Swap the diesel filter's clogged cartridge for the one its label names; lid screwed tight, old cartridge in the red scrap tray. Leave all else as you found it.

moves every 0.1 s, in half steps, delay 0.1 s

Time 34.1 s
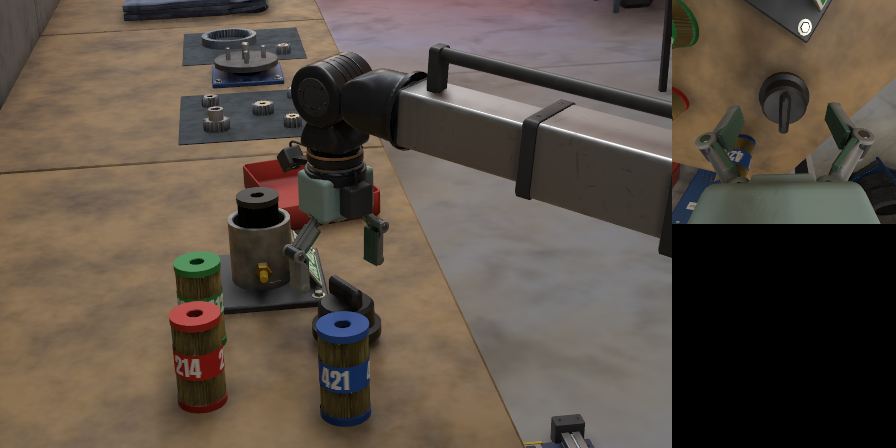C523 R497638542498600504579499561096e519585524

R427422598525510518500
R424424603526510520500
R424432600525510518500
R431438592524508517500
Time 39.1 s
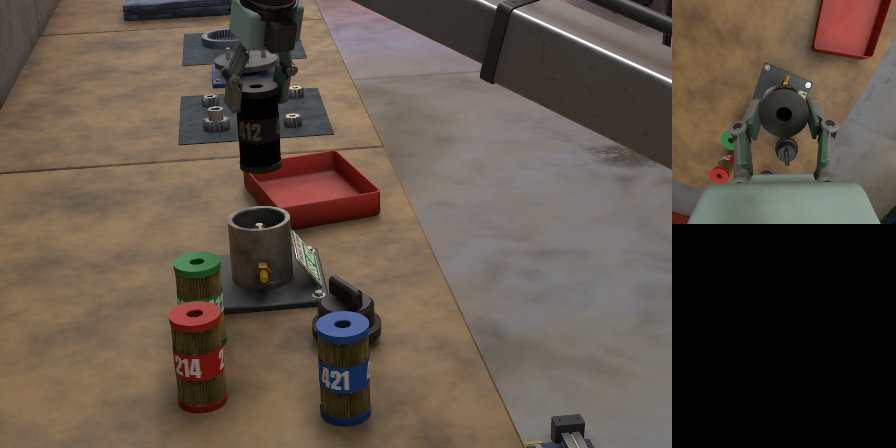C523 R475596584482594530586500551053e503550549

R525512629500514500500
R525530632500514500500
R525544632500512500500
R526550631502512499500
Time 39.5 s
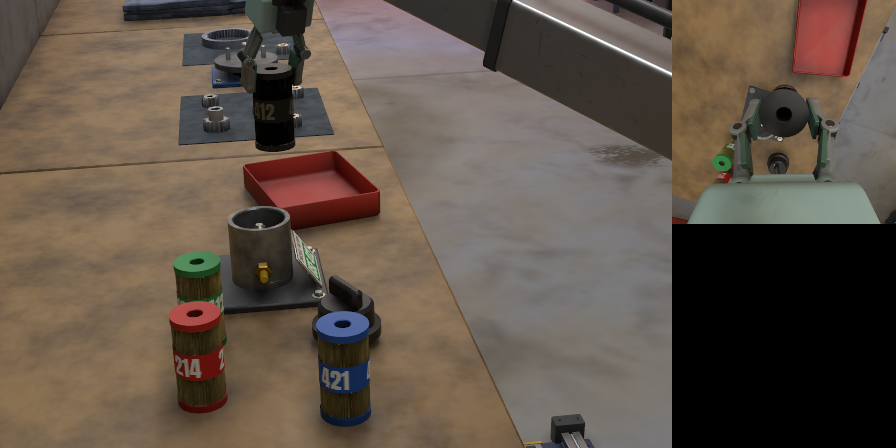C523 R479598604484594531590500544053e504549567

R527552628502512499500
R527554628502514499500
R525558626501512502500
R524560622501512502500
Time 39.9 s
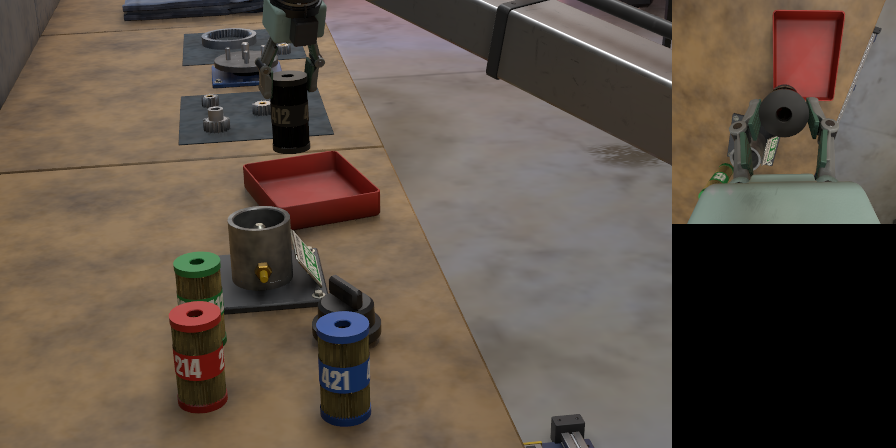C523 R483606625487594532593500538053e506557586

R522564606501510502500
R517562587500508500500
R511554558500506500500
R508542535
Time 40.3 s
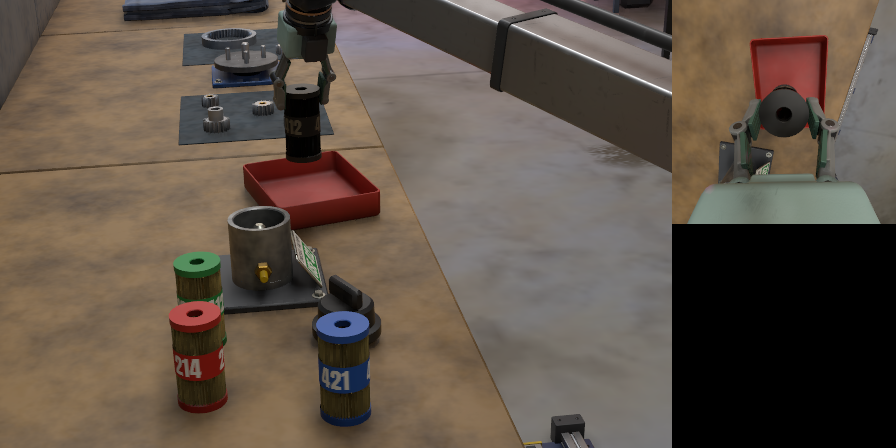C523 R486617642488594533594500533053e508565603

R504524515
hold
R500504500
hold
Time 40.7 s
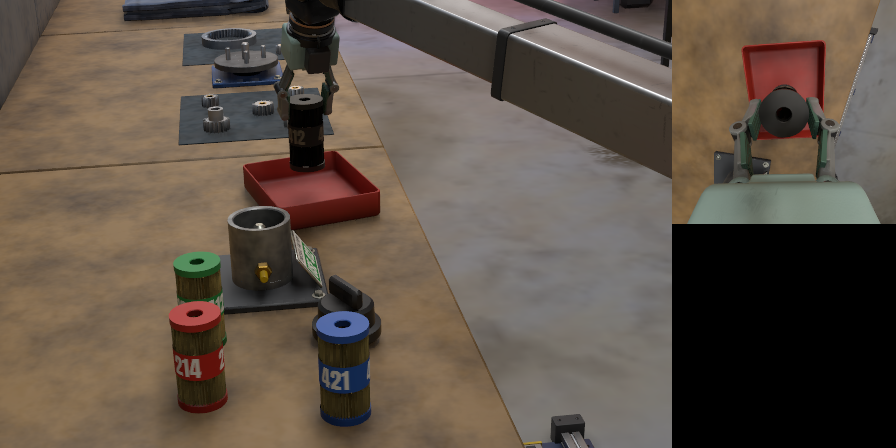C523 R487621645489594533595500532053e508570607

hold
R500508500
R500518500
R500536500
R500550500
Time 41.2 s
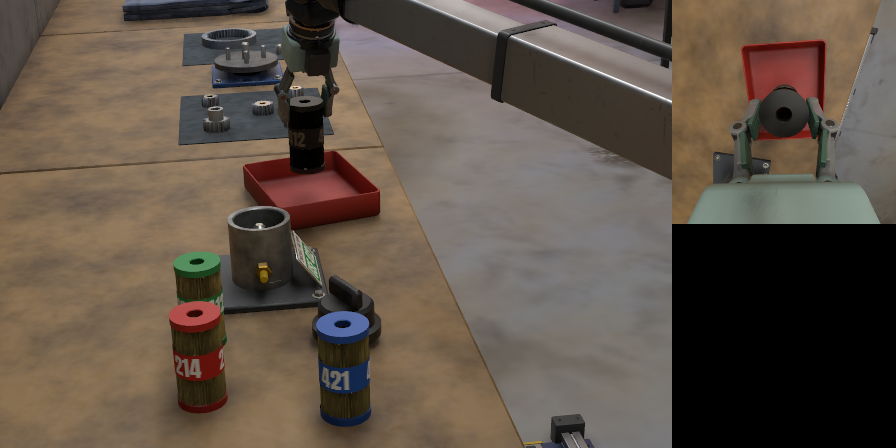C523 R487622645489594533595500532053e508572607

R500556500
R500556500
R500546500
R502532499
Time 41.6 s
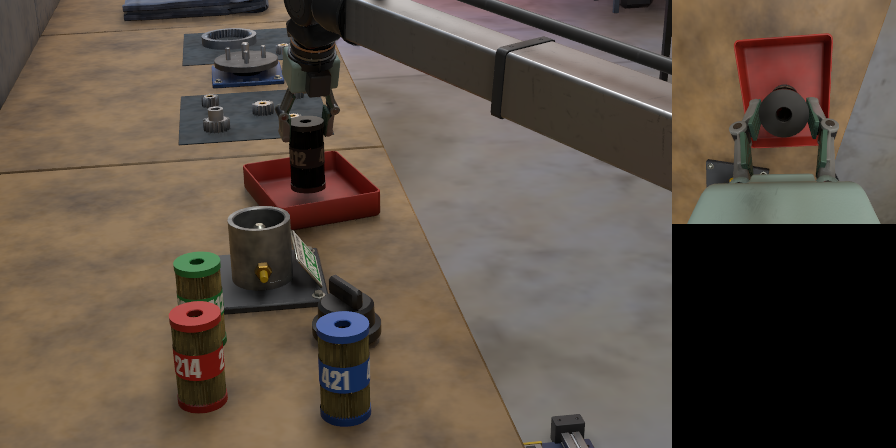C523 R487631645489594533595500532053e508579607

R502516499
hold
hold
R500502500
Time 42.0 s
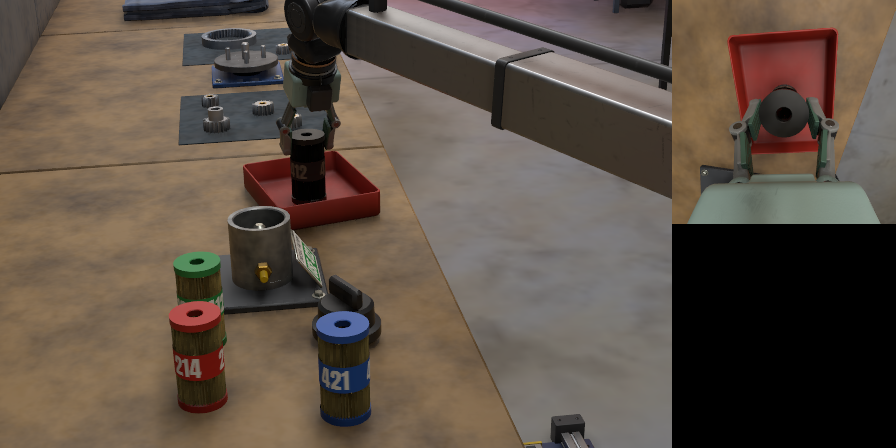C523 R487635645489594533595500532053e508583606

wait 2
R500502500500500500540
R500502500500500500540
R500502500500500500540
R500502500500500500538
R500500500
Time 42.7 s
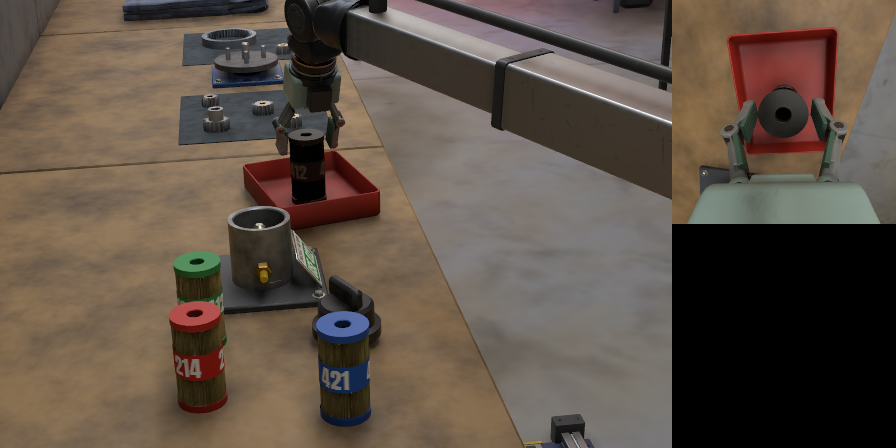C523 R487635645489594533595500532077e508583606

hold
R498494501
R500484500
R499468498
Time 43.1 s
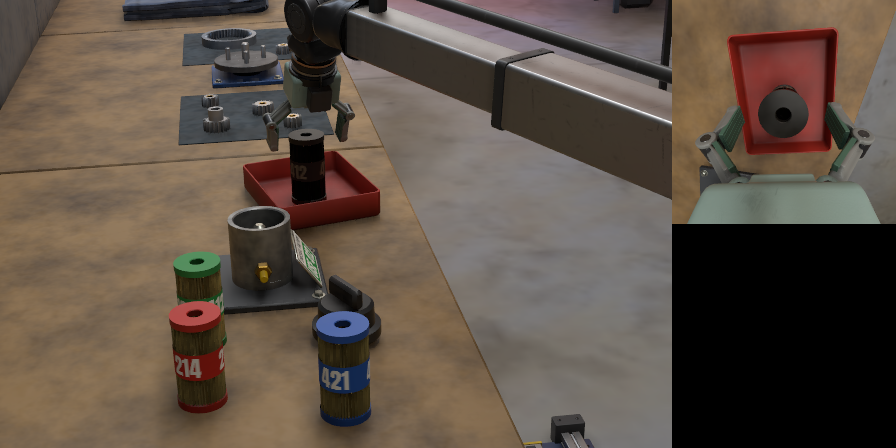C523 R487635645489594533595500532095e508583606

R499454493
R494448474500498500500
R487452446500494500500
R479462414499490498500
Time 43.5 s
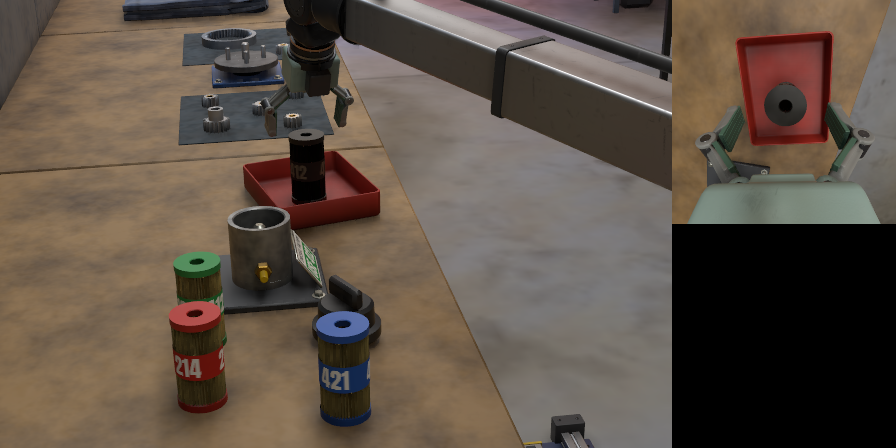C523 R487628643488594533595500532095e508577605

R473474388499488498500
R472484371499486498500
R470492362500486500500
R470496362500484500500
